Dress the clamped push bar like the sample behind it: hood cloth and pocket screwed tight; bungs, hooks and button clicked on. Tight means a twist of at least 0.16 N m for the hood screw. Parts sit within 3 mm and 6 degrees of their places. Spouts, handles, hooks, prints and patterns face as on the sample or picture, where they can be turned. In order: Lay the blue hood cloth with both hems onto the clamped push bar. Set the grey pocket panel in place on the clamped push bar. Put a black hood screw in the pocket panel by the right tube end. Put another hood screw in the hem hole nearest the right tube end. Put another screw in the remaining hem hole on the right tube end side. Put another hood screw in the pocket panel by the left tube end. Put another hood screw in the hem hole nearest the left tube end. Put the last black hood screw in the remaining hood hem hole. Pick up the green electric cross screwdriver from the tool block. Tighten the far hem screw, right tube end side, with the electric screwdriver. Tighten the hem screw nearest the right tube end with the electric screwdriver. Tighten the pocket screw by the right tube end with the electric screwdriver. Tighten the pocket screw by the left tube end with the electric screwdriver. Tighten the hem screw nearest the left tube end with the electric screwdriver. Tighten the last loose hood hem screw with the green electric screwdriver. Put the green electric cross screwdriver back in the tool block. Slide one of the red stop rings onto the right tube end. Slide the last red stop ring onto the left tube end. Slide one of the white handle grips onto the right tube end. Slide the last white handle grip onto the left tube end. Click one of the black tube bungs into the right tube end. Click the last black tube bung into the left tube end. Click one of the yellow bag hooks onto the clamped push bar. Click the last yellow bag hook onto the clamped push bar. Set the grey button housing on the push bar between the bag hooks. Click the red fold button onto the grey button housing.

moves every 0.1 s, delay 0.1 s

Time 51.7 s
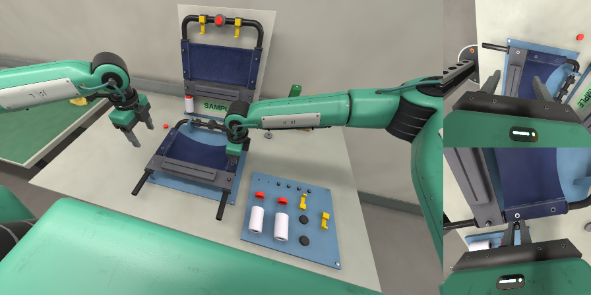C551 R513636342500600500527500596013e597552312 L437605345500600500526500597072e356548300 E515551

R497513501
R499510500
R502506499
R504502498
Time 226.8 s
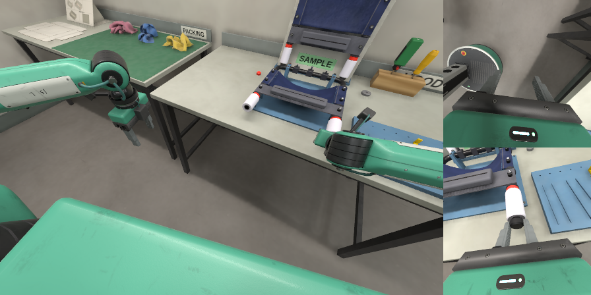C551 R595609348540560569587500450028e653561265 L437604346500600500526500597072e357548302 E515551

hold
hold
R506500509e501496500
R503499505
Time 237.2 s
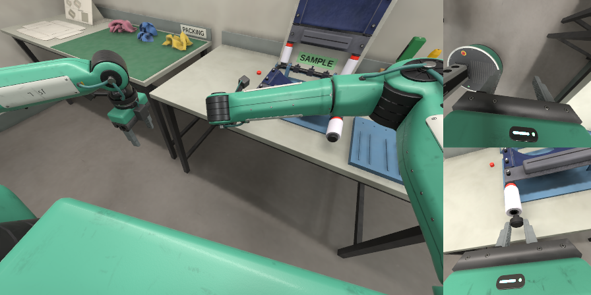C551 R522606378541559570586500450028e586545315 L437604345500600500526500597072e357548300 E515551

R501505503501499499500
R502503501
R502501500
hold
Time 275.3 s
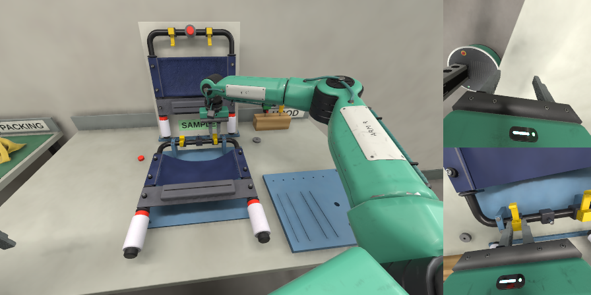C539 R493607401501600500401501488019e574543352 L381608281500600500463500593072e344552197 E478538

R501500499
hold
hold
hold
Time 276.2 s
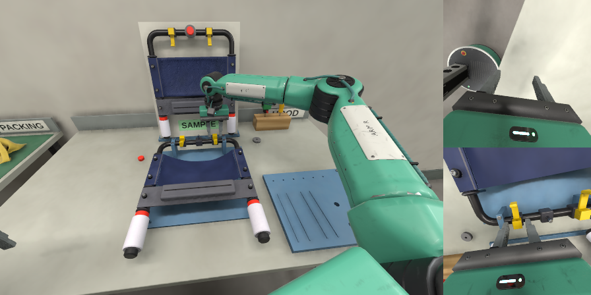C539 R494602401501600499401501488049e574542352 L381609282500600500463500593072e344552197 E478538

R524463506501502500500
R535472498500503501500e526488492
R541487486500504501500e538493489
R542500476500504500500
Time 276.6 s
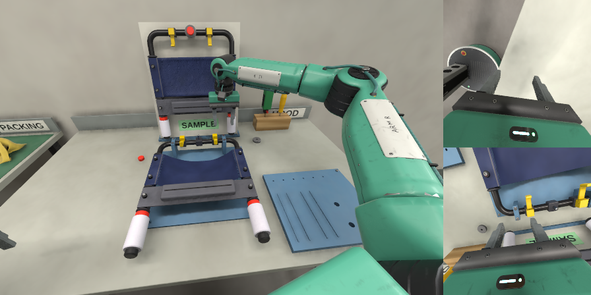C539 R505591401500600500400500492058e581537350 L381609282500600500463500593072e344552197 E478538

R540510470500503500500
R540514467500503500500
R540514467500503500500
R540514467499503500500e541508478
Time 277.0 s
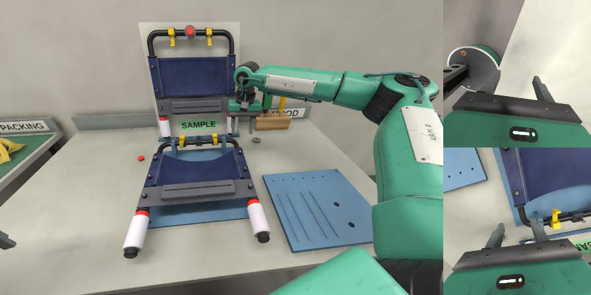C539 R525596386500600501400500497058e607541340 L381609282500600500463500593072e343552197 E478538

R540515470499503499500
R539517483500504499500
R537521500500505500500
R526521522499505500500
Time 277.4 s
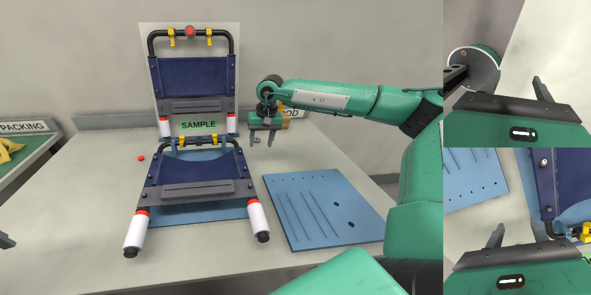C539 R540602379500600501400500502058e620544332 L381608282500600500463500593072e343552197 E478538

R512517541499504500500
R503514549500503500500
R501513550501503500500e473500520
R501512550501503500500
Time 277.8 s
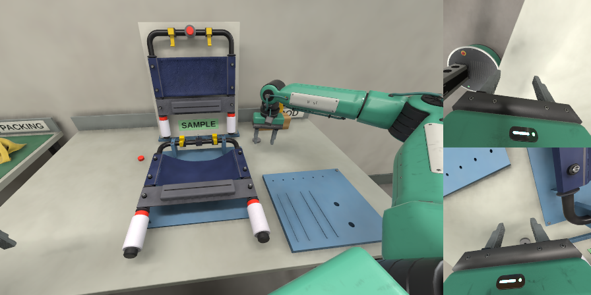C539 R545611399500600500400500509058e615547336 L381608282500600500463500593072e343552197 E478538

R500512550501503500500
R500511546501503500500
R500510539501502500500
R500509529501502500500
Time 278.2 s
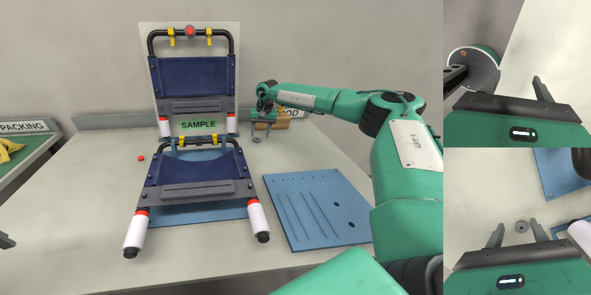C539 R546616418500600500401500513058e605549343 L381608282500600500463500593072e343552197 E478538

R499508519
R499506509
R500505503
R500504500
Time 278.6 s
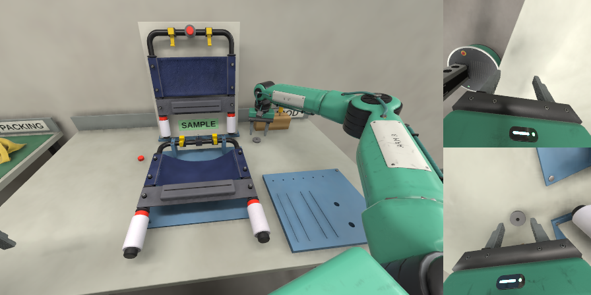C539 R546620425500600500401500514058e597552347 L381608282500600500463500593072e343552197 E478538

hold
R500500499
hold
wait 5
R500507500
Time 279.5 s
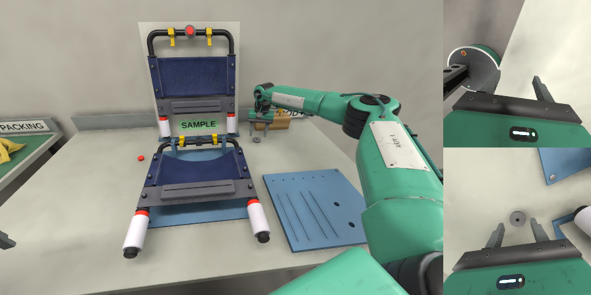C539 R546621425500600500401500514058e597553347 L381608282500600500463500593072e343552197 E478538

R499516501500501500500
R500519501
R500516499
R500508499
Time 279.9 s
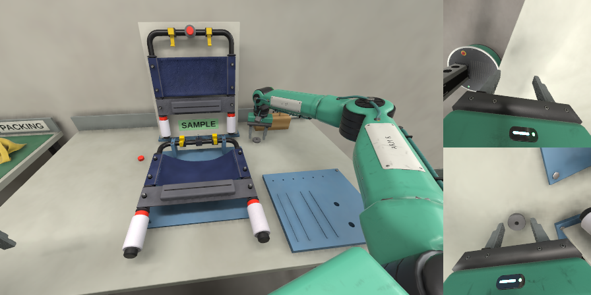C539 R545627426500600500401500515058e596555348 L381608282500600500463500593072e343552197 E478538

hold
R501499499
R501499499500500500460
R501499499500500500460
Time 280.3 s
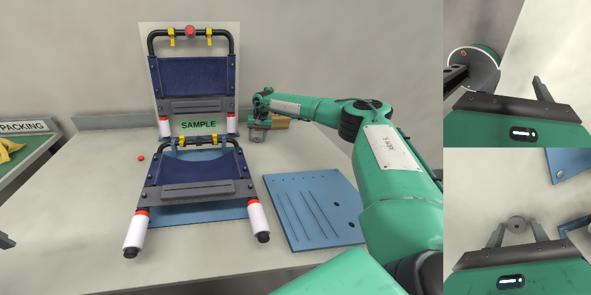C539 R545629426500600500401500515058e596557348 L381608282500600500463500593072e343552197 E478538

R500499499500500500460
R500499499500500500490
R500499499500500500490
R501499499500500500490
hold
hold
R500499499
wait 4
R500499499
hold
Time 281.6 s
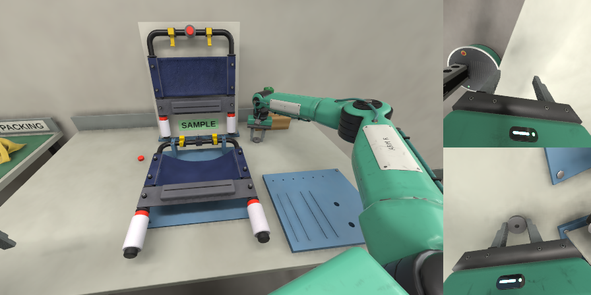C539 R545629425500600500401500515041e596557348 L381608282500600500463500593072e343552197 E478538

hold
R499490495e500492499
R499480489500499500500
R498475475500498500500
R496475462500498500500
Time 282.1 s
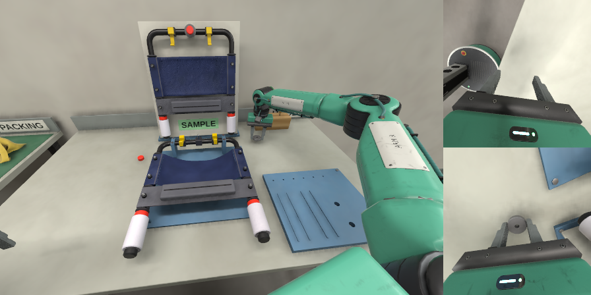C539 R545623422500600500401500514041e598553347 L381608282500600500463500593072e343552197 E478538

R495475456500498500500
R495474454499498500500
R495474453499498500500
R494474454499498500500
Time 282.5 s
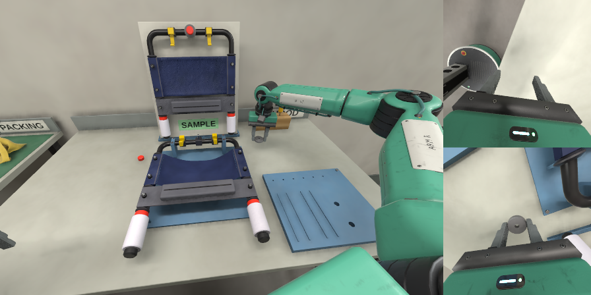C539 R542611400500600501401500511041e613547338 L381608282500600500463500593072e343552197 E478538

R494474454499497500500e516490487
R494474454499497500500
R490471458499497500500
R484468466499497500500
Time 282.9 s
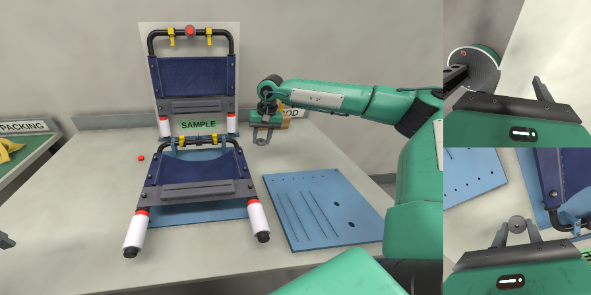C539 R540601383500600500400500507041e618544333 L381608282500600500463500593072e343552197 E478538

R476466484499497500500
R468465502500497500500
R465469517500497500500e463480519
R466473525500497500500e459481519
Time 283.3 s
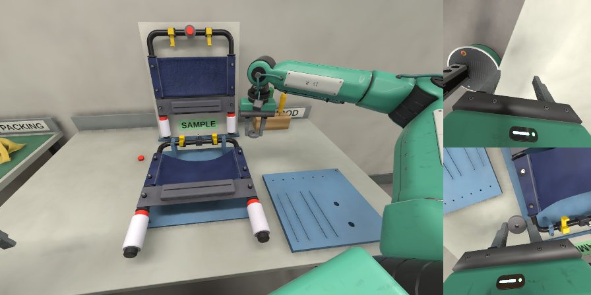C539 R526585381501600500400501502041e609536338 L381608282500600500463500593072e343552197 E478538

R467474528e458485518
R467474529500498501500e456487516
R467475529501497501500e455488514
R466476529501497500500e452491513
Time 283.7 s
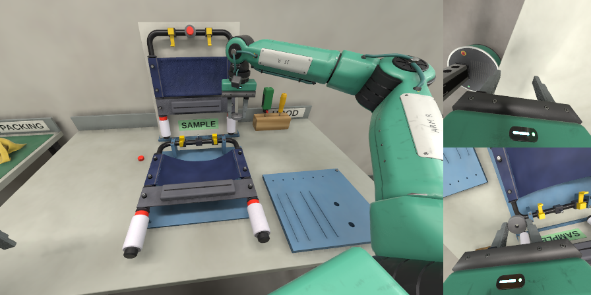C539 R513575392500600499400500499041e595531343 L381608282500600500463500593072e343552197 E478538

R463483526501498500500e448493512
R460493523501497500500e447497510
R461511513501497500500e456505509
R463527503501497500500
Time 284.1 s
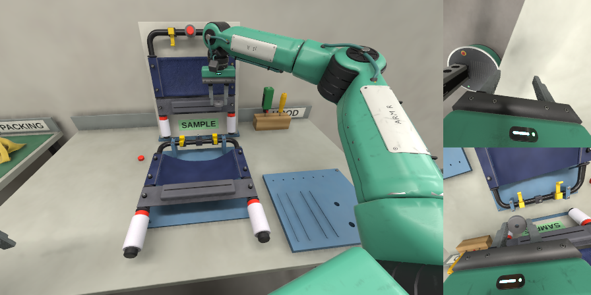C539 R495570403501600500400501495041e573528348 L381608282500600500463500593072e344552197 E478538

R468537496501497501500
R473540492500498501500
R477537491500498500500
R480532491500498500500
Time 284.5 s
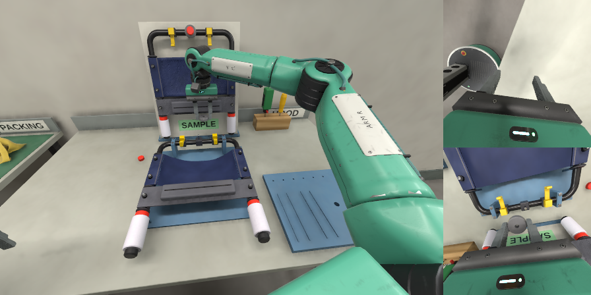C539 R481587401501600500400501491041e562534351 L381608282500600500463500593072e344552197 E478538

R486525493
R493517496
R498510498
R501507499
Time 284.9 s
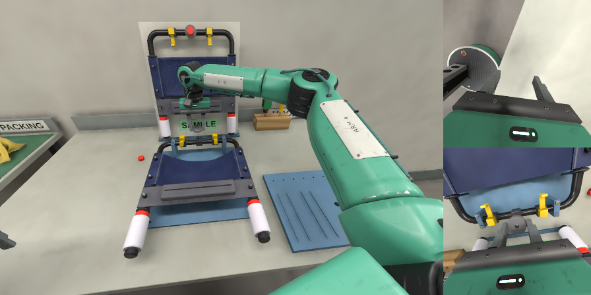C539 R475597399501600500401501489041e558539353 L381608282500600500463500593072e344552197 E478538

R501504499
R501502499
hold
hold
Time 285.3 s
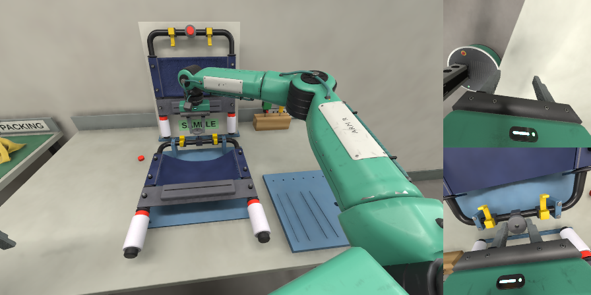C539 R475599399500600500401500489041e557541353 L381608282500600500463500593072e344552197 E478538

hold
hold
hold
R502499500
hold
R502499499
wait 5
R502505500501499501500
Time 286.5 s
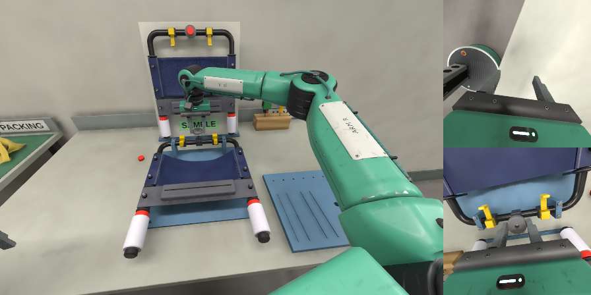C539 R476599399500600500401500489041e558541353 L381608282500600500463500593072e344552197 E478538

R502511500
R502514500
R502514500e497504501
R502513499e497504501
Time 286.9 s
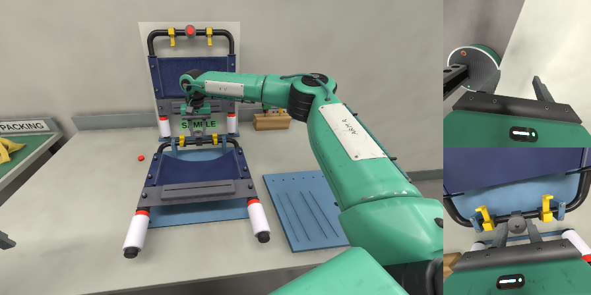C539 R476603399500600500401500488041e558543353 L381608282500600500463500593072e344552197 E478538

R501510499
R501506500
R502502500
hold
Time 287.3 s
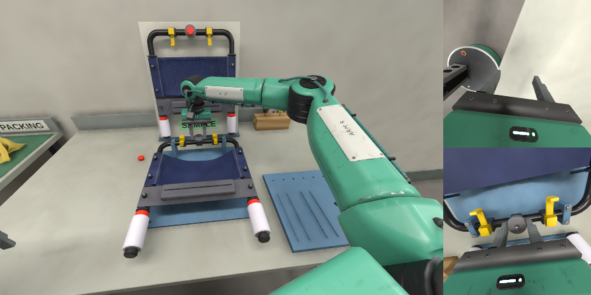C539 R476607399500600500401500488041e558544354 L381608282500600500463500593072e344552197 E478538

hold
R501500499500500500517
R501499499
hold
hold
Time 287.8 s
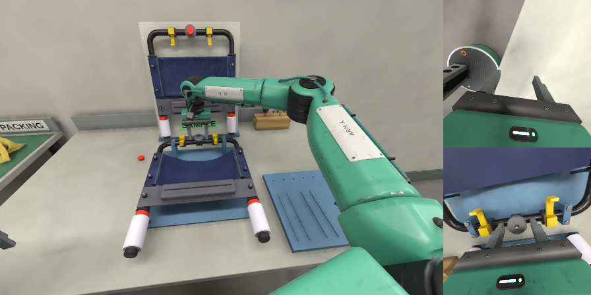C539 R476608399500600500401500489058e558544354 L381608282500600500463500593072e344552197 E478538

hold
hold
hold
hold
R501488499 L504500510500499499470
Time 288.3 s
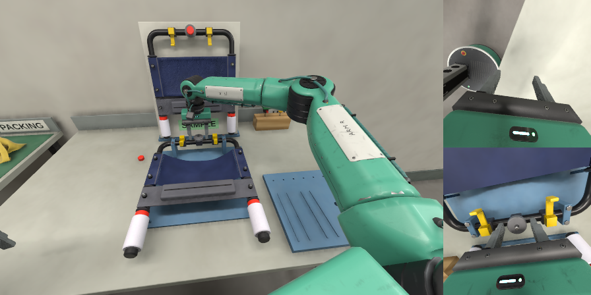C539 R476607399500600500401500488058e558544354 L381608282500600500463500593072e344552197 E478538

R503478497 L508501522501499498500
R513474488 L512502535502498498500
R524476476 L515502544502497497500
R532482468 L517501549503497496500e503487548
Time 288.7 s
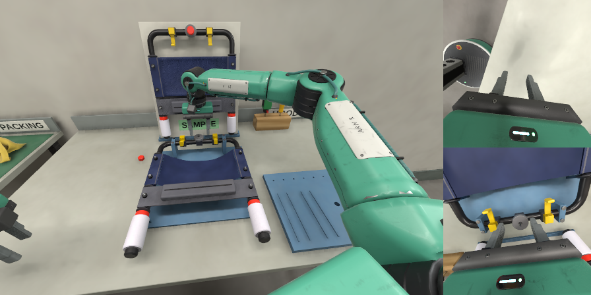C539 R480598395500600501401500489058e562540353 L385609294503600501461500592042e344550206 E478538

R535490464500500500500 L516502549503496496500
R536493462 L516503549503496496500
R535494462e542494488 L516503550503497496500
R536494461 L515502551503497496500
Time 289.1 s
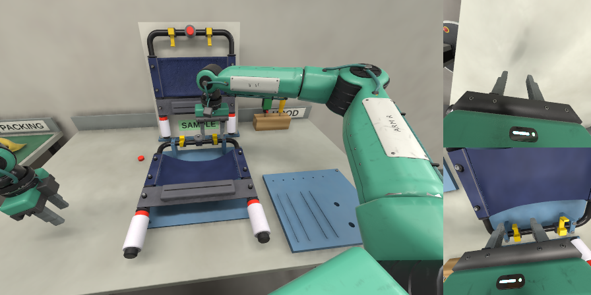C539 R494594380500600501401500489058e581536349 L391611316509599505456500590042e345546227 E478538

R536494461 L515502550503496495500
R533495464 L516503550503496496500e516502544
R530495468 L516502551503496496500e518501543
R523495476 L515502551503496496500
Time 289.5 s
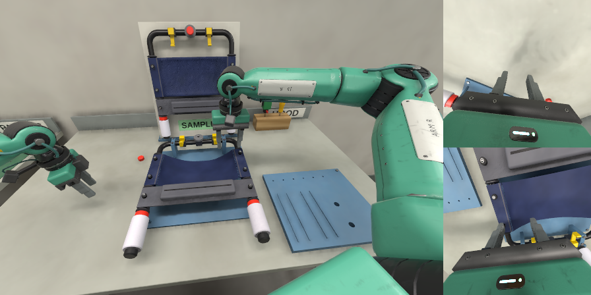C539 R510592362500600501401500489058e602535341 L399613341516598509450500587042e353546252 E478538

R515497483 L514502550504497496500
R507499491 L514503550504497496500
L515503550503496496500
R500499499 L515502550503496496500
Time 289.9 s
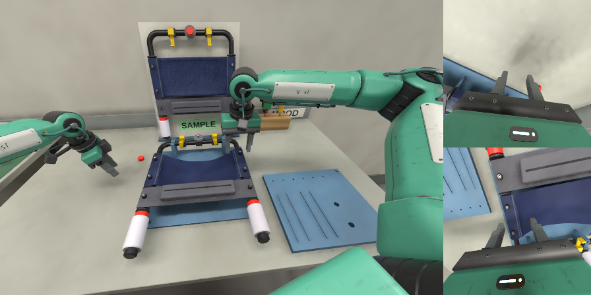C539 R514591358500600500401500489058e607536339 L404614361521597514446500584042e360549265 E478538

L514502550503496496500
L513502545503497496500
L512502539503497497500
L508503528502498498500
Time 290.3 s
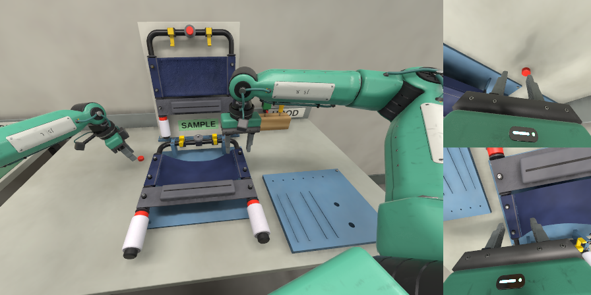C539 R514591358500600500401500489058e607536338 L410616382526595518442501582042e373554280 E478538

L505503518502499498500
R500499498501500500500 L501505508
L499505502
L500503500
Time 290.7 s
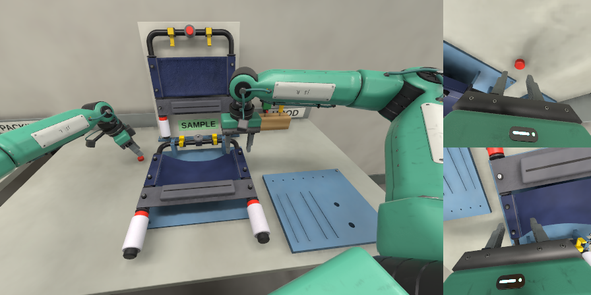C539 R514591358500600501401500489058e607536338 L412618389528594520441501581042e380558287 E478538

hold
L500500499
hold
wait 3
R499499499 L499499498
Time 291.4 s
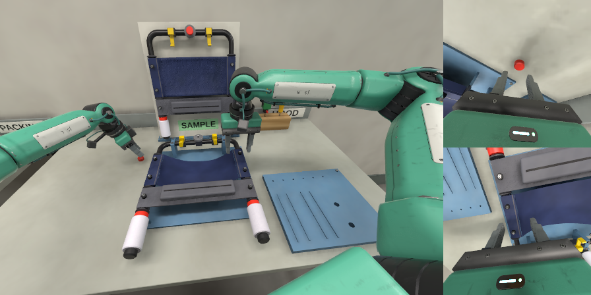C539 R514591358500600501401500489058e607536338 L412619390528594520441500581042e380558287 E478538

R498499499 L498499498
hold
L500499498
hold
hold
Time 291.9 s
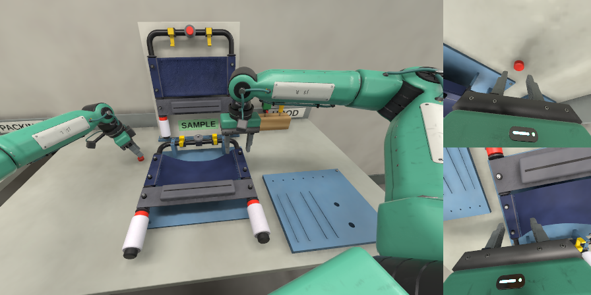C539 R514591358500600501401500489058e606536339 L412619389528594520441500581042e380558287 E478538

hold
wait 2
L499507500
L499515501500499500500e506507505
L499518501
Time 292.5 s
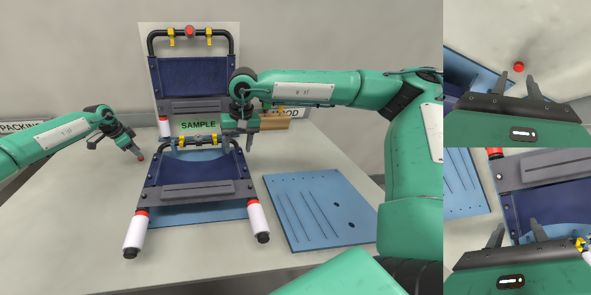C539 R514591358500600501401500489058e606536339 L412622390528594520441500581042e380559287 E478538

L499514500
L499508499501500500500
hold
L500499498
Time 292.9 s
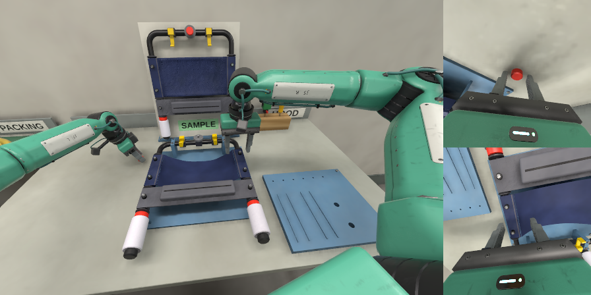C539 R514592358500600501401500489058e606536339 L412627390528594521440500580042e381562288 E478538

L500499498500500500460
L500499499500500500460
L500499499500500500466
hold
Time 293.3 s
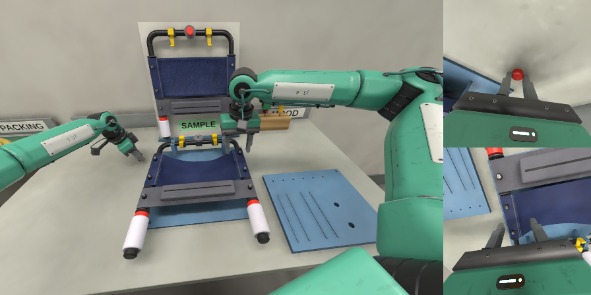C539 R514592358500600501401500489058e606536339 L412627390527594521440500580025e381562288 E478538

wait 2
L499489498
L499477498
L500463499
L501454499
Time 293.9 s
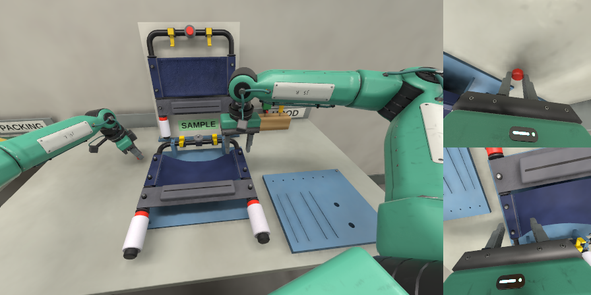C539 R514592358500600501401500489058e606536339 L412621390527594521440500580025e380557287 E478538

L502450499
L506450499
L518456501
L530465503
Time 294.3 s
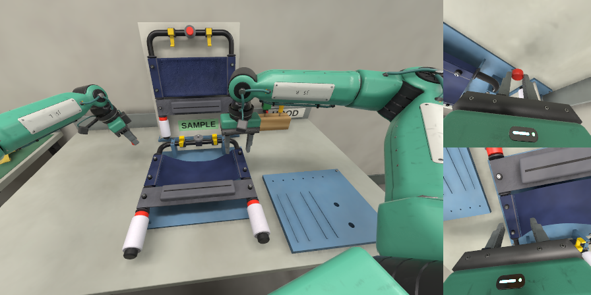C539 R514592358500600501401500489058e606536339 L414599390528594521440500580025e382547288 E478538

L541479505
L547492505e525493515
L550499506e528496516
L550501505
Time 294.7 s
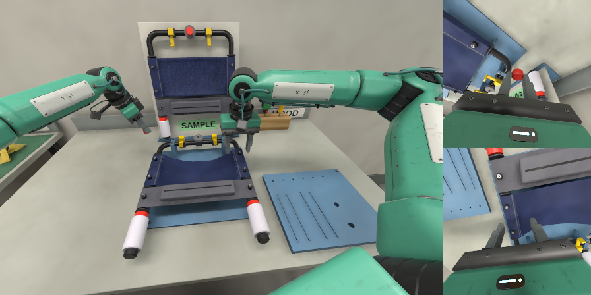C539 R514591358500600501401500489058e606536339 L433592393527594520440500580025e392542293 E478538

L550501505
L550500505
L550501506
L549501506
